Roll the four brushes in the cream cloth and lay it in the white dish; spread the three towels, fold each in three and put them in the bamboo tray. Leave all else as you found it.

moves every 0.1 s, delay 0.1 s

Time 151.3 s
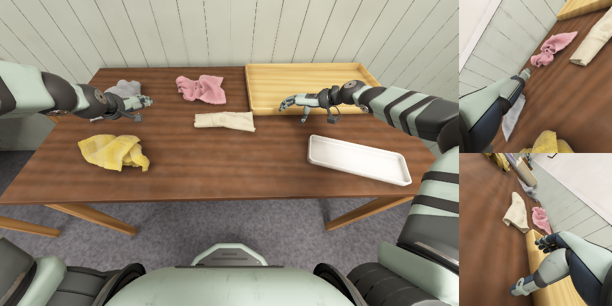C555 R558615375478597513417474549081t513492604i518587605m503588606r490587602e596551291 L426598349500600510500510400024t546413562i522380582m504371585r485378581e422509265 E500555

R498498499
hold
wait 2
Lt503502501i500501501
Lt516516510i499508508m500505505r501502502
Lt518540525i497517515m499517513r502509509
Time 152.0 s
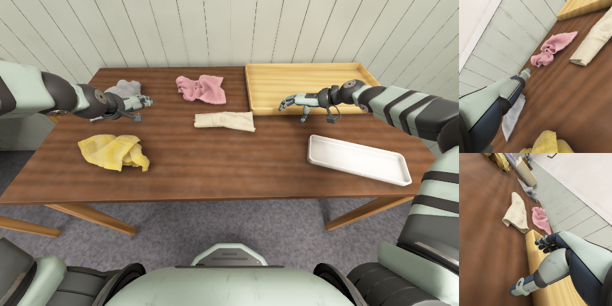C555 R558615375478597513417474549081t513492604i518587605m503588606r490587602e596551291 L426598349500600510500510400025t548414563i522381583m504372586r485378582e422509265 E500555

Lt500564537i496524518m499530517r503518515
Lt463576533i497523514m500529513r503521515
Lt451561518i498515508m500520507r503521511
Lt464536504m500511503r502515506
Lt485517497m500505501
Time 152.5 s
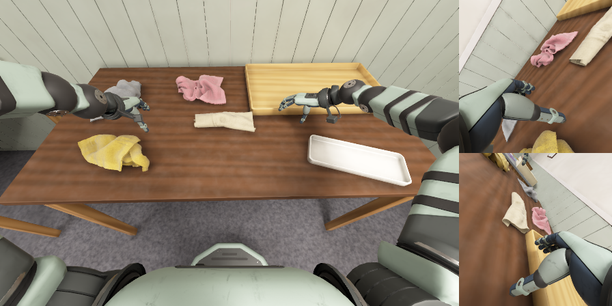C555 R558615375478597513417474549081t513492604i518587605m503588606r490587602e596551291 L426598349500600510500510400079t525500606i518409603m503407605r489404600e422509265 E500555

Lt492507498
R499498499t500498500i500502500m500502500r500502500 L502499501
R498497499499502500500r500503500 L505500504500500499500
R496493499498505500500r500502500 L512500509500500498500
R493490499497509500500 L520500515499500497500
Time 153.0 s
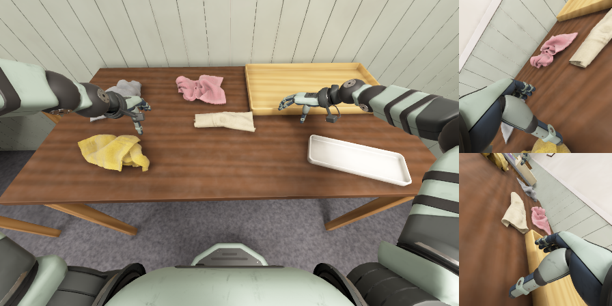C555 R558614375478597513418475551081t513490603i518587605m503589606r490590602e596550291 L428598351500600510500510400080t513511603i518410604m503410605r490410602e422509266 E500555

R490488500496512500500 L527501520499501497500
R486487501495514500500 L531502523499501496500
R482487502494516500500 L532502525499500495500
R479488502494516500500e490488501 L531503524499500495500
R476490502494516500500 L530504522499501496500
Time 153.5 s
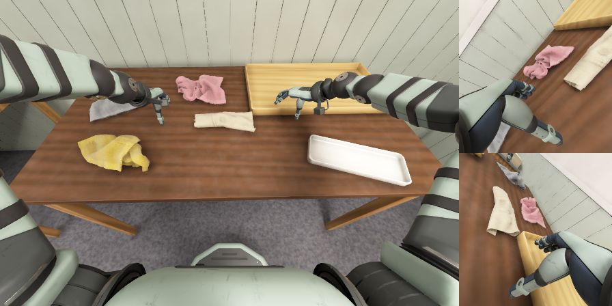C555 R551609376481598509433480572081t513490603i518587605m503589606r490590602e594543289 L443599363507599507500507400080t513511603i518410604m503410605r490410602e429512275 E500555

R474492502494516500500 L529505520499501496500
R473494502495515500500 L527505518500500495500
R471496503495515500500 L526506516500500495500
R469498503495515501500 L525507514499501495500
R463500504495515502500 L524507513499501495500
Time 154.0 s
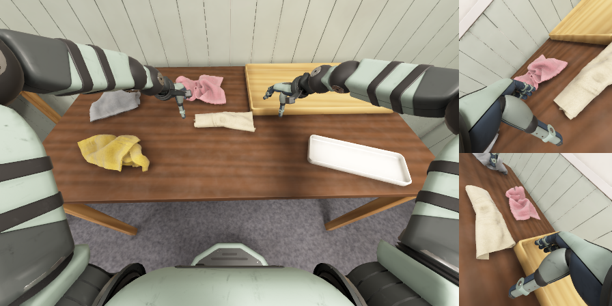C555 R537606377482598504456488589081t513490603i518587605m503589606r490590602e585537291 L458602373515599506500506400080t513511603i518410604m503410605r490410602e435519285 E500555

R457503504495515503500 L523508512499501495500
R451505505496515504500 L522509510499500495500
R452507506496515504500 L521511508499500496500
R457509505496515504500 L520513506500500497500
R467513505497512503500 L518518504
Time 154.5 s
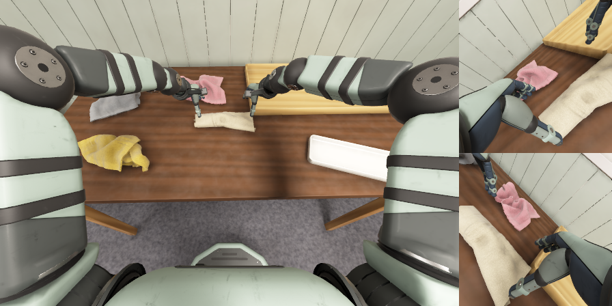C555 R514608380477597501483495598081t513490603i518587605m503589606r490590602e568536298 L471608379523597503499503400080t513511603i518410604m503410605r490410602e440526293 E500555

R478521504 L515522502
R488523503 L512520501
R495519501 L508515500
R498510500 L504507500
L501502499
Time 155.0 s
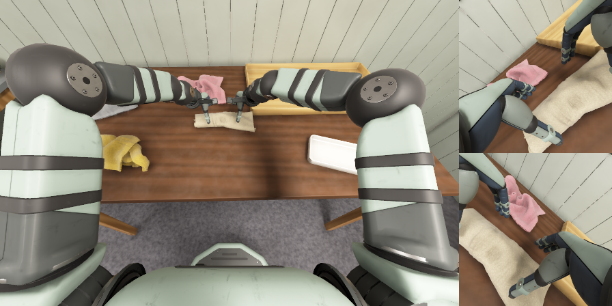C555 R505618382476597501490496599081t513490603i518587605m503589606r490590602e557543303 L477617381524597503499504400080t513511603i518410604m503410605r490410602e444532297 E500555

R500500498
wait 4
R501499499
hold
hold
hold
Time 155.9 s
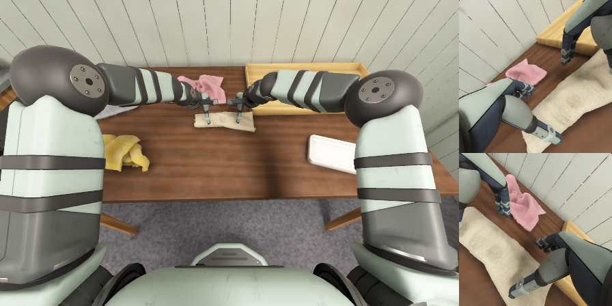C555 R505619382476597501490496599081t513490603i518587605m503589606r490590602e557543304 L477617381524597503499504400080t513511603i518410604m503410605r490410602e445533298 E500555

R500501499 L500501499
R500503499 L500503499
R500505499 L500505499
R500505498 L500505499
R500505498 L500505498
R501505499 L500505498
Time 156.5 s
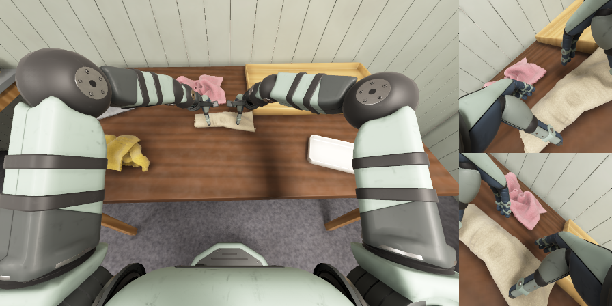C555 R505621382476597501490496599081t513490603i518587605m503590606r490590602e557544304 L477620381524597504499504400080t513511603i518410604m503410605r490410602e445534298 E500555

R501505499 L500505498
R500505499e502509503 L500505499
R500505498e501509504 L500505499
R500505499 L501505499
R500505499 L501505499
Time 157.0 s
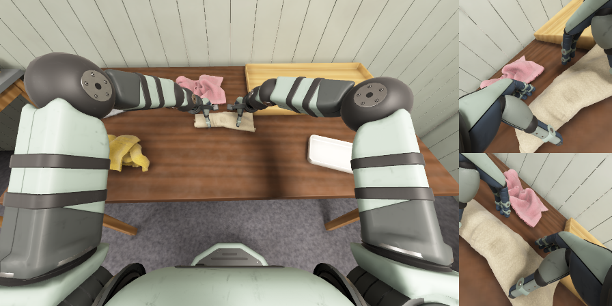C555 R505624382476597501490496599081t513490603i518587605m503590606r490590602e558547305 L477623381524597503499504400080t513511603i518410604m503410605r490410602e445536299 E500555

R500505498 L500505499
R500505498 L499505499
R500505499 L500505499
R500504499 L500504499
hold
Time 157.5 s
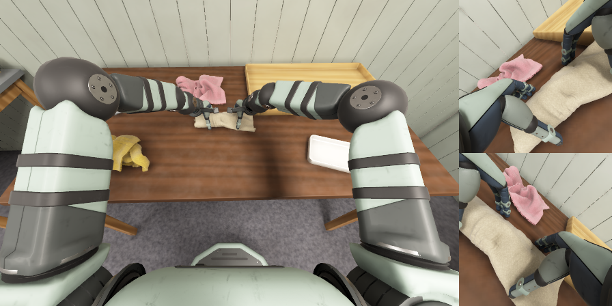C555 R505627382476597501490496599081t513490603i518587605m503590606r490590602e558549306 L477626381524597503499504400080t513511603i518410604m503410605r490410602e445538301 E500555

hold
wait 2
Rt500505501i500499500m500498499r500498500 Lt499498500i500505501m500502500r500503500
Rt500509501i500495500m500495499r500494500 Lt499495501i500508501m500505500r500506500
R500499499499500500500t500511501i500493500m500492500r500492500 Lt500492501i500510501m500508500r500509500
Rt500511500i500493499m500490500r500490500 L500499499499500500500t500490501i500510500m500510500r500510500
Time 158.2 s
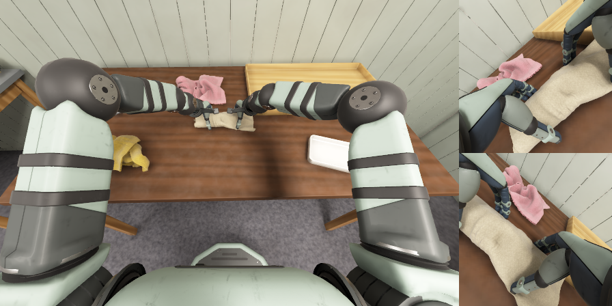C555 R505627382476597501490496599075t513497605i518581607m503586605r490586602e558549306 L477626381524597503499504400079t513507604i518417605m503414605r490414602e445538301 E500555

Rt500511500i500495499m500489501r500490500 Lt500489500i500511500m500511500r500511500
Rt500511500i500494499m500489500r500489500 Lt500489500i500511500m500511500r500511500
Rt500511500i500492500m500489500r500489500 Lt500489500i500511500m500511500r500511500
Rt500505500i500490500m500489500r500489500 Lt500489500i500507500m500511500r500511500
Rt500499500i500489500m500489500r500495500 Lt500493500i500501500m500507500r500505500
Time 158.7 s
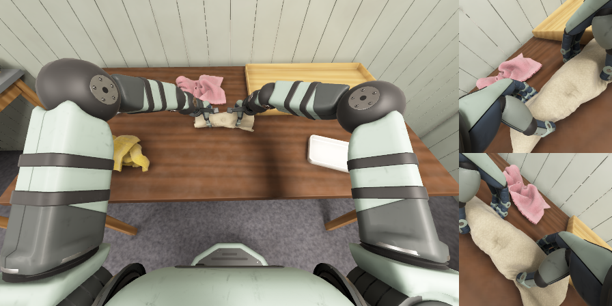C555 R505627382476597500490497599051t513508605i518572605m503571606r490570602e557549306 L477626381524597503499503400051t512494605i518430605m504430605r490431602e445538301 E500555

R500499499499500500500t500507500i500498500m500500499r500498500 Lt501492500i500504500m500500499r500502500
Rt500517499i500496500m500500499 L500499499499500500500t501485499i500507499m500502499r500502500
Rt501523497i500493499m500498498 Lt502480498i500510499m500503499
Rt501521497
Lt501480498i500511499
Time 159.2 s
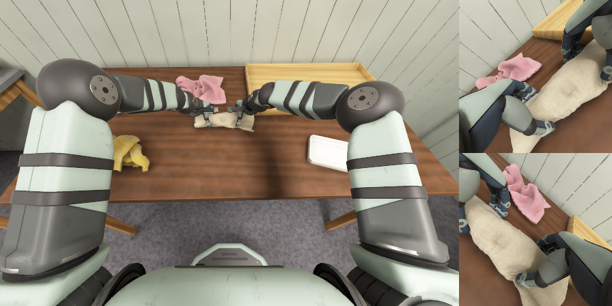C555 R505627382476597499490498600050t513508605i518571605m503571605r489569602e557549306 L477626381524597502499502400050t512493605i518430605m504431605r490433602e445538301 E500555

Rr500497500 Lm500504499r500503500
Rt501520497
hold
R500500499499500500500
L500500499499500500500
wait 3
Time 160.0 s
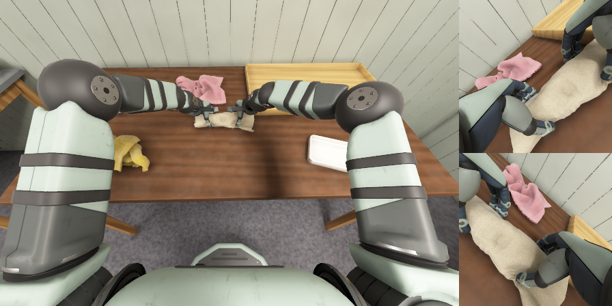C555 R505628382476597498490499600050t513509605i518571605m503571605r489569602e557549306 L477626381524597501499501400050t513493605i518430605m504431605r490433602e445539301 E500555

hold
hold
R500499499499500500500 L500500499499500499500
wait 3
R500500499502500500500t501519497 L501500498502500501500t501481498
R500500499503500500500t501517498i500491500 L501500498503500501500t501483498i499510499m500504500
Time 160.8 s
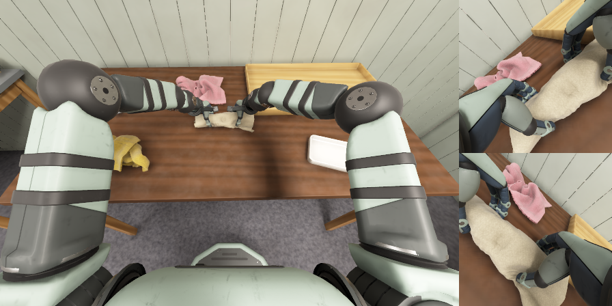C555 R505628382476597498490500600050t513509605i518571605m503571605r489569602e557549306 L477626381525597500499500400050t513493605i518430605m504431605r490433602e445539301 E500555

R500500498504500500500i500492500m501495500 L501500498503500500500t501484499
R500500498503500500500t501516498 L500501499503500500500i500509500m500503500
R500500499502500500500m500496500 Lt501485499
Rt501515498 L500500499501500500500
Ri500493499 Lt501486499
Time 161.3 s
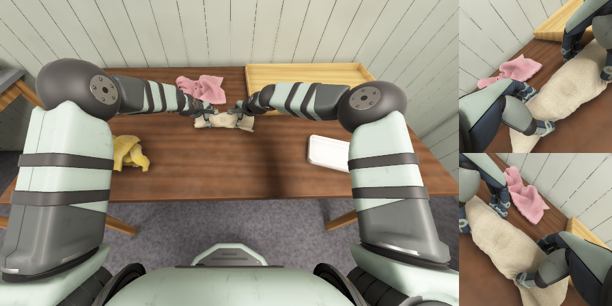C555 R505628382476597503490495599050t513508604i518572606m503571605r489569603e558549306 L477627381524597505499505400050t513493604i518430606m503431605r490433602e445538301 E500555

Rt500514499
Li500508499
hold
Ri500493500
R500499498
R500498498 L500498498
R500496498 L500497497
R500495498 L500495497
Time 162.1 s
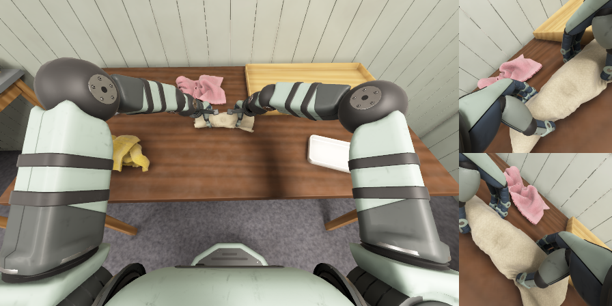C555 R505628382476597502490495599050t513508605i518571605m503571605r489569603e558549306 L477626380524597505499505400050t513493604i518430605m503431605r490433602e445538301 E500555

R500493497 L500493497
R500493496 L501492497
R500493496 L501493496
R500494496 L500493496
R500494496 L500493496
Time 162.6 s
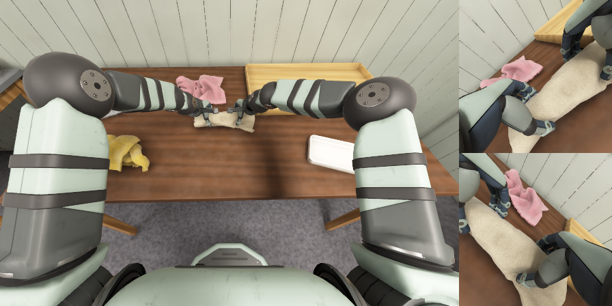C555 R505625381476597503490495599050t512508605i518571605m503571605r489569603e559547305 L477624379524597505499505400050t513493604i518430605m503431605r490433602e445536299 E500555

R500494496 L500494496
R500495495 L500495496
R500496496 L500496497
R500497497 L500496498
R500498498 L500497498
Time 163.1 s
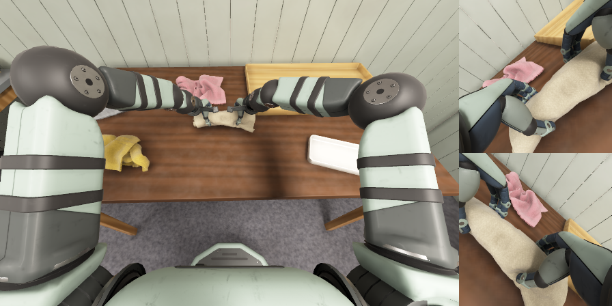C555 R505623379476597503490495599050t512508605i518571605m503571605r489569603e560545304 L477621378524597505499505400050t513493604i518430605m503431605r490433602e444533298 E500555

hold
hold
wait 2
R500496497 L501496497
R501492495 L501492495
R502485490 L502486491
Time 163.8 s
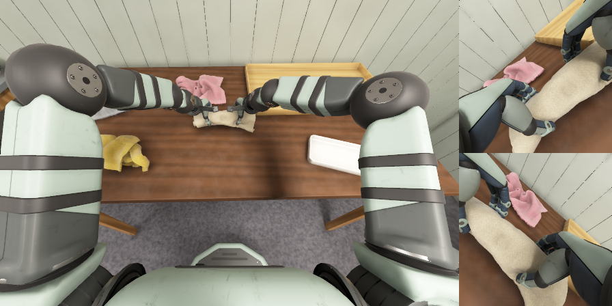C555 R506622378476597503490495599050t513508605i518571605m503571605r489569603e560544303 L477620377524597505499505400050t513493604i518430605m503431605r490433602e444532297 E500555

R502481486 L502481487
R502477483 L502477483
R503477481 L503476481
R504479479 L504479479
R506482478 L506482479
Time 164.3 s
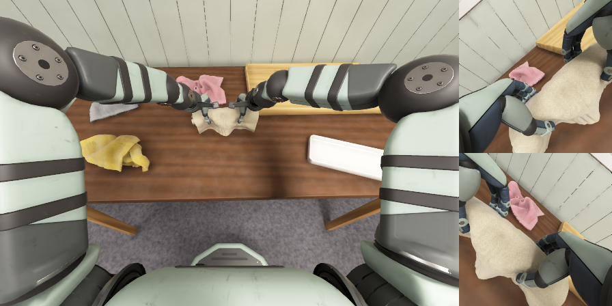C555 R507612371476597503490495599050t513508605i518571605m503571605r489569603e564536299 L479610370524597505499506400050t513493604i518430605m503431605r490433602e444524291 E500555

R510484478 L510484478
R515486479 L515486478
R518489480 L518489480
R518492482 L518492482
R513495487 L514495487
